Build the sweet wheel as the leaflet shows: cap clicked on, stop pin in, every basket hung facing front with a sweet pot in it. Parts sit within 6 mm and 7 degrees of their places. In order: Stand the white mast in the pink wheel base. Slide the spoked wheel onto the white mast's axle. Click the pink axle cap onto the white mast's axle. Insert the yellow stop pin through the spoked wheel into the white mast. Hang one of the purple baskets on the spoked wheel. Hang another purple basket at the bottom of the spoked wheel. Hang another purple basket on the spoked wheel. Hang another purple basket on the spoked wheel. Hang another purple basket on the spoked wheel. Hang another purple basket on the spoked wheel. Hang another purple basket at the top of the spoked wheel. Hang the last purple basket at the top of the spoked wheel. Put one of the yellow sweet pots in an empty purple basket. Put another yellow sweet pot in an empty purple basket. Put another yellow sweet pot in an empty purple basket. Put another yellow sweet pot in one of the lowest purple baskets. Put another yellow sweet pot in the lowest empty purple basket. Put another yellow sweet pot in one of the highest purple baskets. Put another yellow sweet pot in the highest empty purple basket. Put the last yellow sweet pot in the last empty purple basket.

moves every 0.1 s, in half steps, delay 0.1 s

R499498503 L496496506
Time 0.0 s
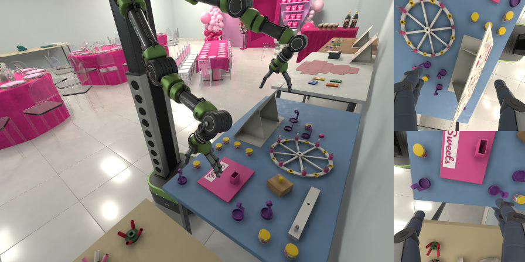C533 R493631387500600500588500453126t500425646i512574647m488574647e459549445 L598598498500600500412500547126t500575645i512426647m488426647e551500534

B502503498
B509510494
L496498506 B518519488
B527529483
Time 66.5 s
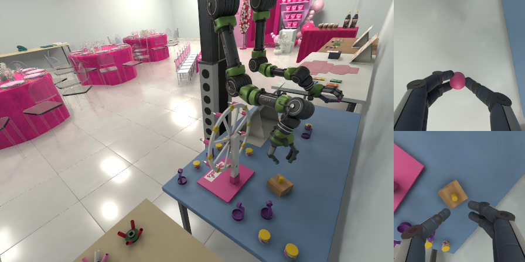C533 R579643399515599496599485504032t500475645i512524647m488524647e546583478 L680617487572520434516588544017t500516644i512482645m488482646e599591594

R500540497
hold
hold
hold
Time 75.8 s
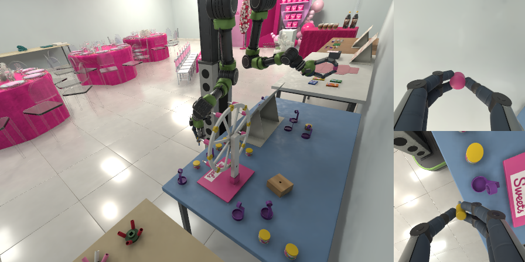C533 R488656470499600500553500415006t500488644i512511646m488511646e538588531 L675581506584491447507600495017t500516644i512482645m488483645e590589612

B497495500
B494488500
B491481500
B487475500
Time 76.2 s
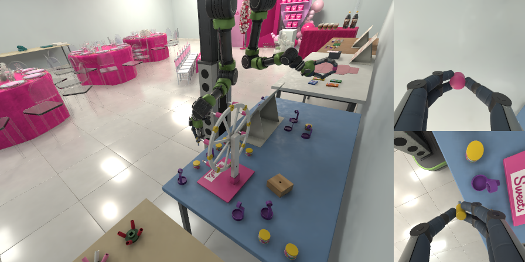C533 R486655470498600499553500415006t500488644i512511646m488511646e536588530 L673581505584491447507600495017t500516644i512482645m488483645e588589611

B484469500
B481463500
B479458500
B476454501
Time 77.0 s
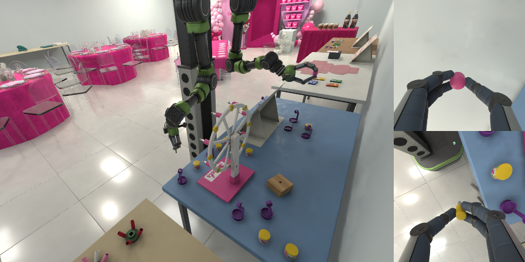C533 R452655455498600499553500415006t500488644i512511646m488511646e502588515 L639581491584491447507600495017t500516644i512482645m488483645e554589596

B467436500
B466434501
B466433501
B466433500
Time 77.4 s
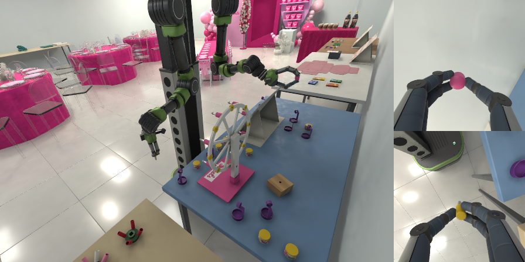C533 R424656443499600499553500415006t500488644i512511646m488511646e474588503 L611581479585491447507600495017t500516644i512482645m488483645e526589585

B465433500
B466434500
B467435501
B468437501
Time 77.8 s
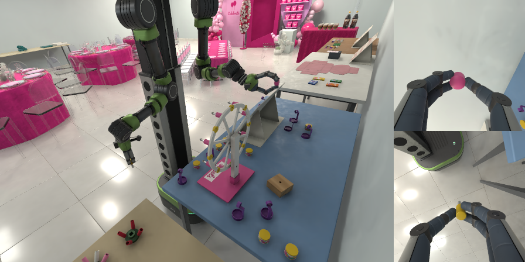C533 R395656430499600500553500415006t500488644i512511646m488511646e445588491 L582581466585491447507600495017t500516644i512482645m488483645e497589572

L501500502 B468439501
B470443500
B473447500
B475451500
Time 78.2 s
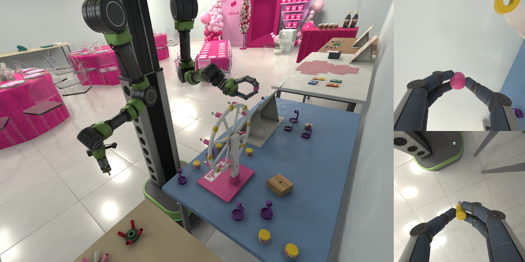C533 R369656419499600500553500415006t500488644i512511646m488511646e419588480 L555581455585491448507600495017t500516644i512482645m488483645e471589561

B477456500
B480461500
B483467501
B486472501
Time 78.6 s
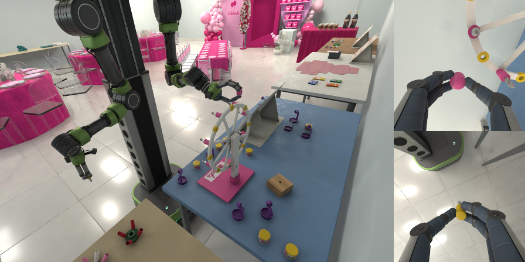C533 R349656410499600500553500415006t500488644i512511646m488511646e400588471 L536581447585491448507600495017t500516644i512482645m488483645e451589553

Rt500512495m500486494 B489478500
B492484500
B495491500
hold
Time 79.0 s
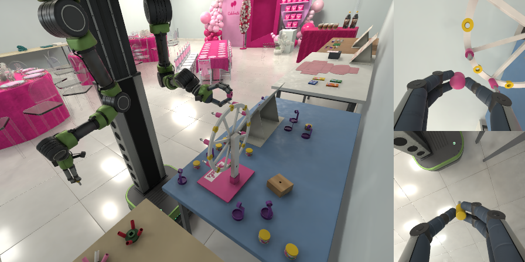C533 R339656406499600500553500415007t500488644i512511646m488511646e390588467 L526581443585491448507600495017t500516644i512482645m488483645e441589548

hold
hold
hold
hold
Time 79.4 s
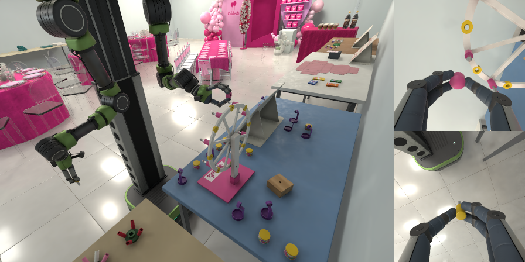C533 R339656406499600499553500415007t500487644i512511646m488511646e389588467 L526581443585491448507600495017t500516644i512482645m488483645e440589548

hold
L489508505498500501500
L482524510495498503500
L466554507495502506500
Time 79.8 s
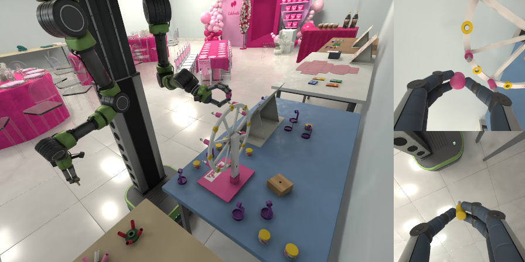C533 R339656406499600500553500415007t500487644i512511646m488511646e389588466 L525581443585491448507600495017t500516644i512482645m488483645e440589548

L454582497497504507500
L451610471500512507500
L451630444502518503500
L460638421503522501500
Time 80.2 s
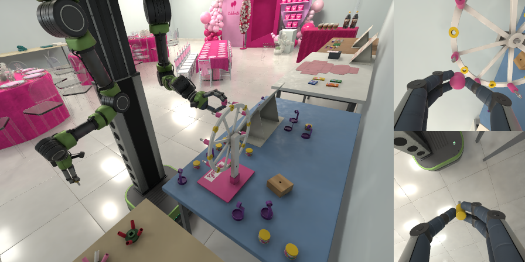C533 R339656406499600499553500415007t500487644i512511646m488511646e389588466 L520591442584493447504600493017t500516644i512482645m488483645e440588553

L469636412503524498500
L481614416502522496500
L493588430501518494500
L505554448501512494500
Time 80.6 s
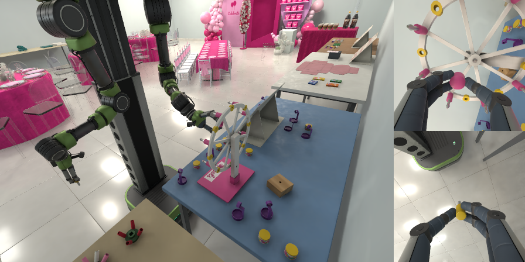C533 R339656406499600499553500415007t500487644i512511646m488511646e389588466 L514612429578493437504600494017t500516644i512482645m488483645e443590547

L515526463
L516508477
hold
hold
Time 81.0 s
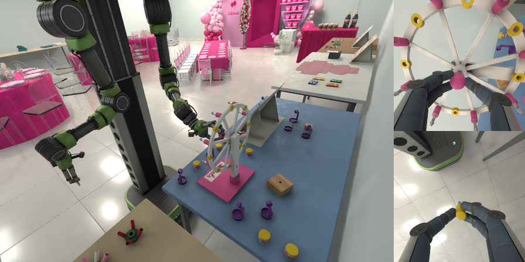C533 R339656406499600499553500415007t500487644i512511646m488511646e389588466 L516618422574491434506600494017t500516644i512482645m488483645e445590540

hold
hold
L503500498501500502500
L507498495502502503500
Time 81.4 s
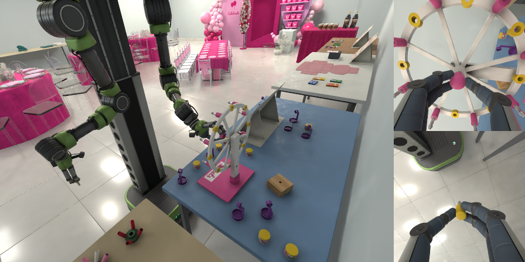C533 R339656406499600500553500415007t500487644i512511646m488511646e389588466 L516618421574491433506600494017t500516644i512482645m488483645e446591540

L512498492
L515498490
L514498488
L514498488
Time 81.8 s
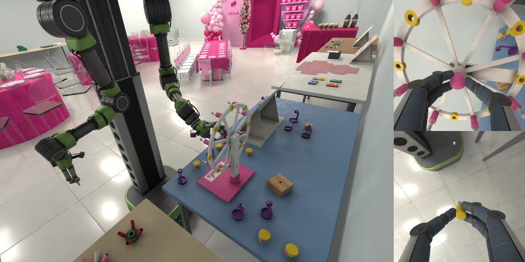C533 R339656406499600500553500415007t500487644i512511646m488511646e389588466 L518618420574493433505600495017t500516644i512482645m488483645e446591538

L512498489
L510498490
L510500493
L510498490
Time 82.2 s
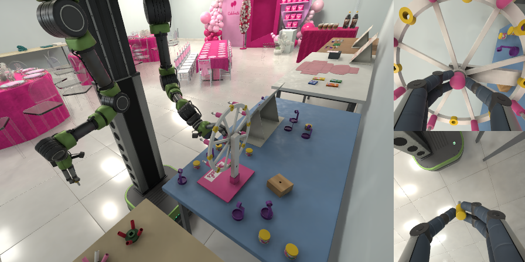C533 R339656406499600500553500415007t500487644i512511646m488511646e389588466 L520618418574493433505600495017t500516644i512482645m488483645e447591536

L510498490
L512500489
L512500489
L514500488
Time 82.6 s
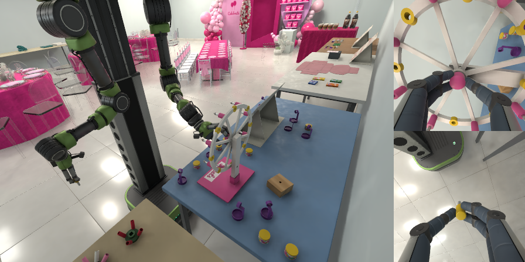C533 R339656406499600499553500415007t500487644i512511646m488511646e389588466 L522618416574493433505600495017t500516644i512482645m488482645e447591534

L514500488t500483493i500518493
L515500487
L515500487
hold
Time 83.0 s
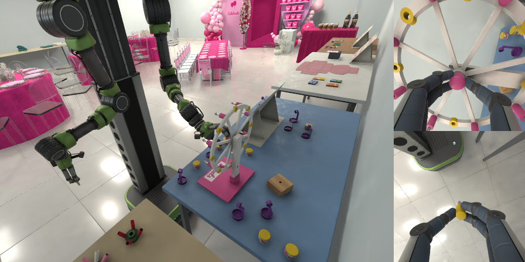C533 R339656406499600499553500415007t500487644i512511646m488511646e389588467 L523618415574493433505600495016t500515644i512482645m488482645e448591532

hold
hold
hold
L503502498
L498502504
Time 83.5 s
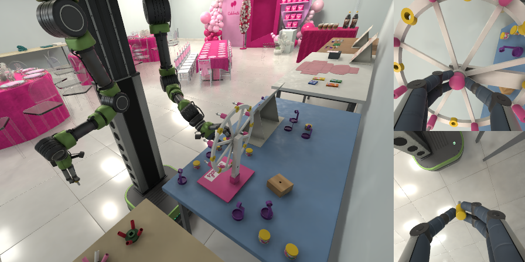C533 R339656406499600499553500415007t500487644i512511646m488511646e389588467 L523618415574493433505600495016t500515644i512482645m488482645e448591532

L493502507
L491502508
L491502508
L487502514
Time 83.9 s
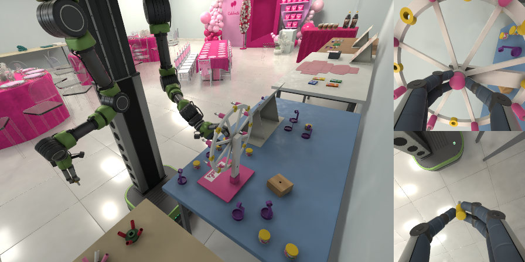C533 R339656406499600499553500415007t500487644i512511646m488511646e389588466 L522618416574493433505600495016t500515644i512482645m488482645e448591533

hold
hold
hold
hold
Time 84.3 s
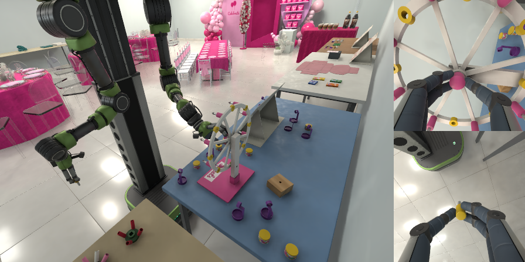C533 R339656406499600499553500415007t500487644i512511646m488511646e389588466 L521618417574493433505600495016t500516644i512482645m488482645e447591535

hold
Lt500488496i500514495m500513495
Lt500496499i500505499m500505499
Lt500501500i500499500m500499500
Lt500502500i500498500m500498500
Lt500503500i500497500m500497500
Lt500504500i500497500m500497500
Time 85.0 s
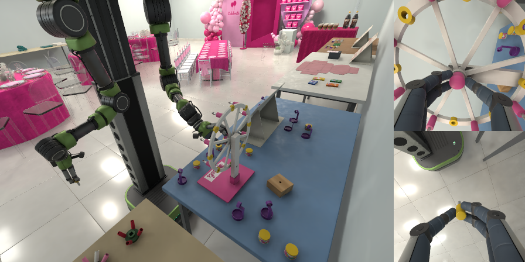C533 R339656406499600500553500415007t500487644i512511646m488511646e389588466 L521618417574493433505600495021t500518645i512479646m488480646e447591535

Lt500508500i500493500m500493500
Lt500508500i500493500m500493500
Lt500506501i500497501m500496501
hold
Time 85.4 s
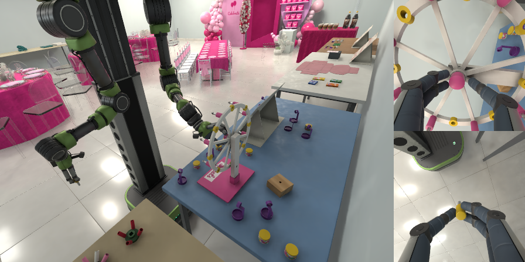C533 R339656406499600500553500415007t500487644i512511646m488511646e389588466 L521618417574493433505600495036t500526645i512473646m488473646e447591535

L497498502
L488498511
L478500520502500499500
L465502534505500497500
L457504544510504493500
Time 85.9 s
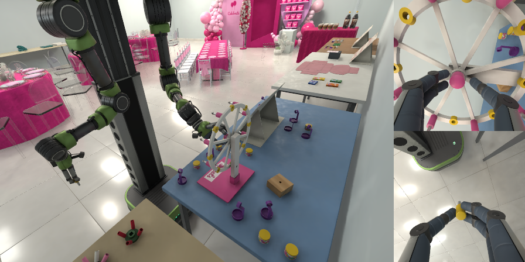C533 R339656406499600500553500415007t500487644i512511646m488511646e389588466 L519618418574493433505600495038t500528646i512473647m488473647e447591536

L459506546523510487500
L467510544538516478500t500504500i500496500m500497500
L477514540549520473500t500511500i500489500m500490500
L483518539557522470500
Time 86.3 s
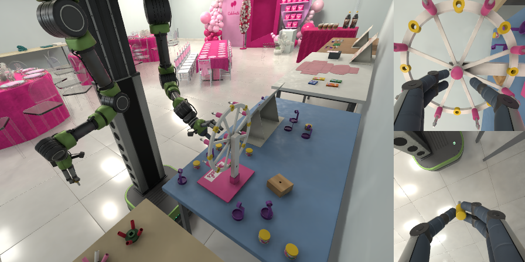C533 R339656406499600500553500415007t500487644i512511646m488511646e389588466 L513619425571496429510599504039t500529646i512473647m488472647e444590544

L487522541563524471500
L489526544564524473500
L490528546565526474500
L491530547565528474500
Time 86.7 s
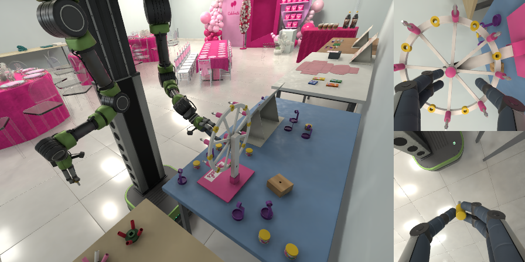C533 R339656406499600500553500415007t500487644i512511646m488511646e389588466 L511623430562509422527591532058t500538646i512463647m488463647e442589548

L491530547565528477500
L491532550566530479500
L491532550565530482500
L489532551564532483500
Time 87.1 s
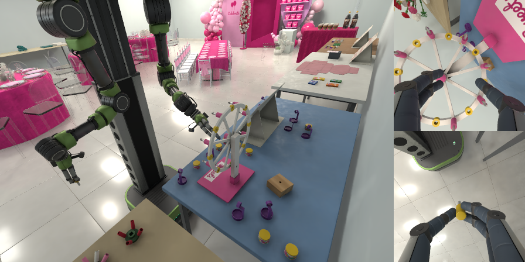C533 R339656406499600499553500415007t500487644i512511646m488511646e389588466 L509628437552530420544571555059t500539646i512463647m488463647e440588552

L489532554565534484500
L488532557564536487500
L488532557564538490500
L488532557565538492500
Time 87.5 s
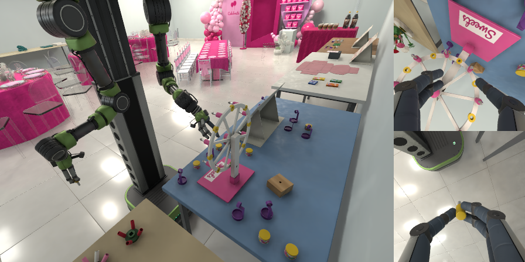C533 R339656406499600499553500415007t500487644i512511646m488511646e389588466 L507634445542552426560545566059t500539646i512463647m488463647e439588554

L488532557563540493500
L489532558563540496500
L487532558560542500500
L487532558559544501500
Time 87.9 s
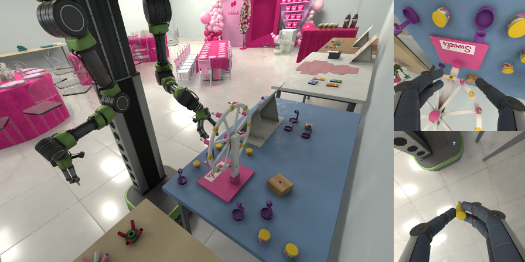C533 R339656406499600499553500415007t500487644i512511646m488511646e389588466 L506639454530574439575521562059t500539646i512463647m488463647e437588554

L487532555558548503500
L486532551557550505500
Rt500511496i500487494m500486493 L489534544552552505500
L489536534546550507500
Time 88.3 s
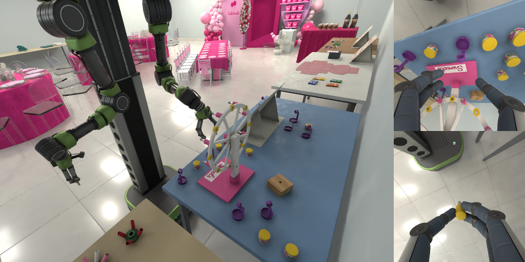C533 R339656406499600499553500415007t500487644i512511646m488511646e389588466 L503645463517590459589504546059t500539646i512463647m488463647e437588553

L495536521533540506500
L497534509522528504500
Rt500513494i500489495m500487494 L499526503
hold
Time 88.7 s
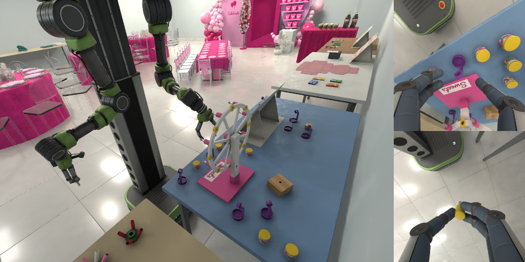C533 R339656406499600499553500415007t500487645i512510646m488510646e389588466 L502650468506597476597500525059t500539646i512463647m488463647e437588550

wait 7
L500500500
hold
hold
L501508497
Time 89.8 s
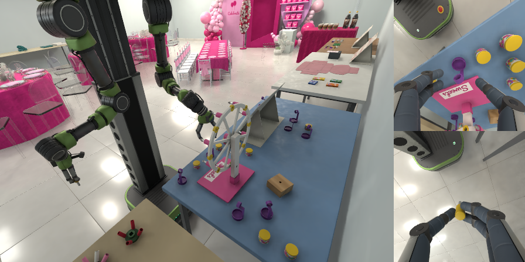C533 R339656406499600499553500415007t500487645i512510646m488510646e389588466 L502652467505597478598500522059t500539646i512463647m488463647e438589549

L501522494500498500500
L500546490
L503570486500496500500
L502586482
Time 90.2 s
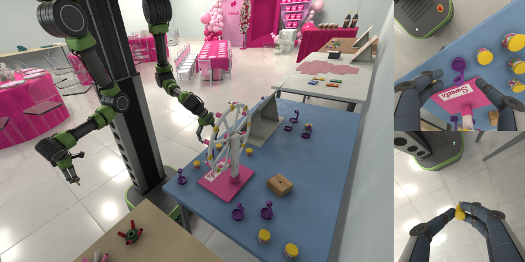C533 R339656406499600499553500415007t500487645i512510646m488510646e389588466 L502656466505597478597500523059t500539646i512463647m488463647e439589548

L504592481
L503580483
L503566486
L503550491
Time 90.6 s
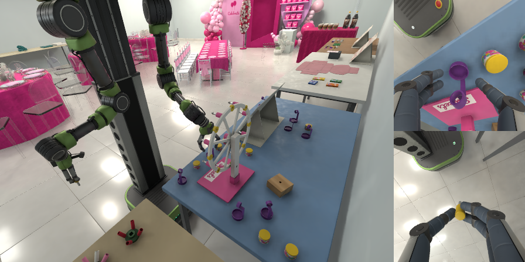C533 R339656406499600499553500415007t500487645i512510646m488510646e389588466 L503670463506597478597500524059t500539646i512463647m488463647e442590544

L502540492
L501532494
L499526496
L501518497
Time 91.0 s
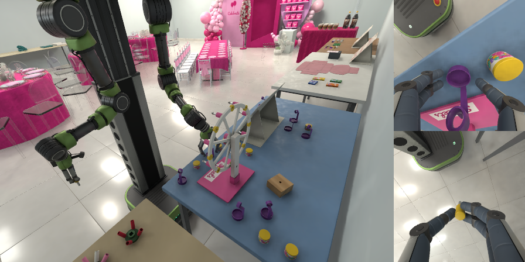C533 R339656406499600499553500415007t500487645i512510646m488510646e389588466 L503676462506597478597500524059t500539646i512463647m488463647e444590540

hold
hold
Lt500496500i500504500m500504500
Lt500489500i500510500m500505500
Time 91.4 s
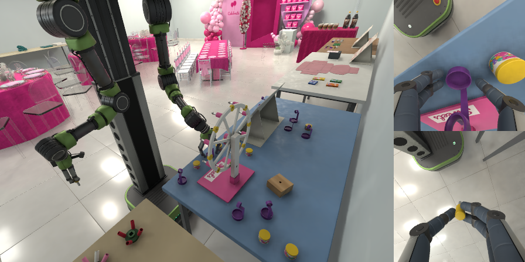C533 R339656406499600499553500415007t500487645i512510646m488510646e389588466 L503677462505597478597500524059t500539646i512463647m488463647e444590539

Rm500488495 Lt500495500i500510500m500505500
Lt500495500i500505500m500505500
Lt500497500i500505500m500505500
Lt500497499i500501500m500501499
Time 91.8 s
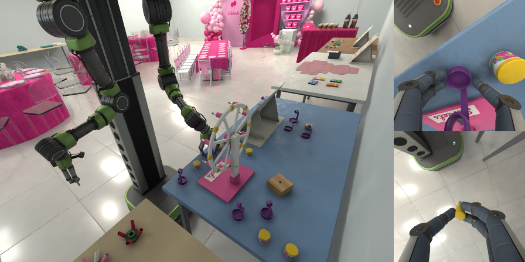C533 R339656406499600499553500415007t500487645i512510646m488510646e389588466 L503678461505597478597500524045t500531646i512468646m488469647e444591539

Lt500492498i500507499m500505499
Lt500487496i500511498m500510498
Lt500486496i500513498m500512498
Li500513498
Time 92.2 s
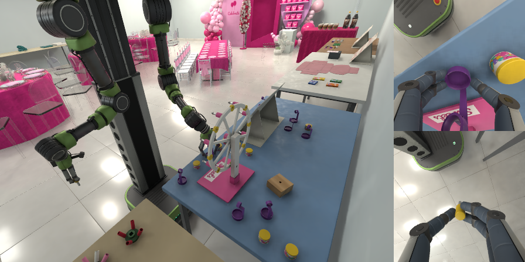C533 R339656406499600499553500415007t500487645i512510646m488510646e389588466 L503678461505597478597500524040t500527645i512469646m488470646e444591539

Lt500488497
Lt500489498i500512498
Lt500490498i500511498m500510498
Lm500509498
Lt500490498i500509499
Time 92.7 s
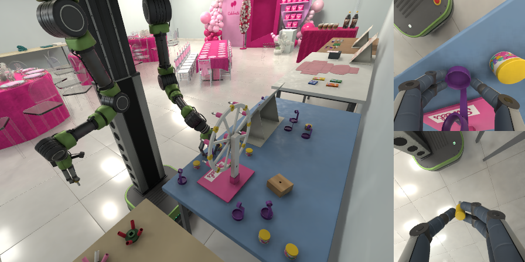C533 R339656406499600499553500415007t500487645i512510646m488510646e389588466 L503678461505597478597500524040t500528645i512470646m488471647e444591539

R501500502 L499500503t500491498m500508498
R507508500499506506500 L499490503
R516520499498512511500 L499478503t500492498
R529536497496522519500 L495458506500506500500i500508498m500507498
R540552494495530528500 L489442515497512499500
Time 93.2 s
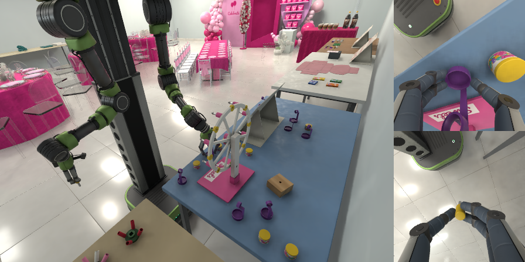C533 R340657405495600499550502414007t500487645i512510646m488510646e389588467 L503676462505597478597500524040t500528645i512470647m488471646e444591540

R547560494491534536500 L487432531t500492498
R550562495488534540500 L489432551498504501500
R554558497484530540500 L501444575502488503500m500507499
R558552496480526541500 L511460597505474507500t500491498
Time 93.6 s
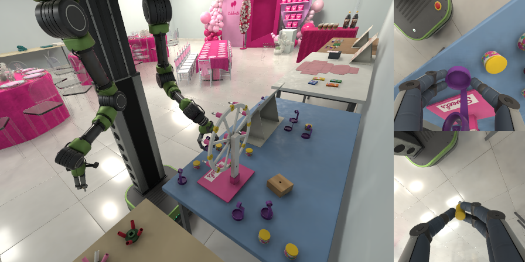C533 R347666404477597497534506406007t500487645i512510646m488510646e384588470 L502666466504597477598500520040t500528645i512470646m488471646e440589546

R563542496477520540500 L519484601506464508500
R567532495474516540500 L521500597506462508500
R574520495468510539500 L519510577506468508500i500508498
R583510496462504536500 L516512555505476507500
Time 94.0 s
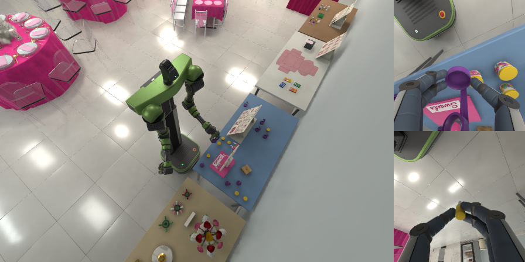C564 R406929348455589488526501404007t500487645i512510646m488510646e424844415 L552920431504598480592504539040t500528645i512470646m488471646e478844498

R595496503455498529500
R605484508449492524500 L504506517
R616468513443486515500
R625458520440480510500 L499500503502498499500
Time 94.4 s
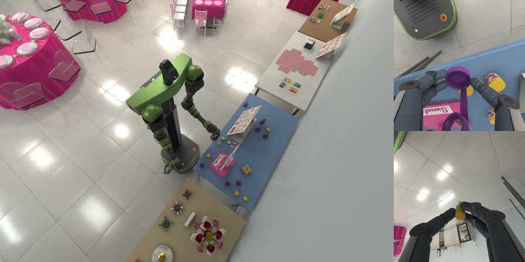C564 R420928347442575468529482406007t500487645i512510646m488510646e414844412 L553921436504598482588505546040t500528645i512470646m488471646e476844497

R633446526438474500500
R642440532437470491500
R649438535439466482500
R654438539442464473500
